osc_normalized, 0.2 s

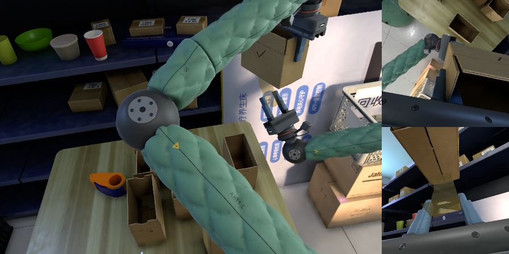R 797 384 384, 55 47 69, 64 -76 0, 48. L 739 336 575, 0 0 -100, 77 64 -1, 2. Camera 25 492 979, 70 17 -69, 15 -99 -9

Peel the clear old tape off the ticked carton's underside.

[0.065, 0.050, -0.197, -0.064, 0.063, 0.001, 0.32, -0.003, 0.000, 0.001, 0.000, 0.000, 0.000, 1.00]
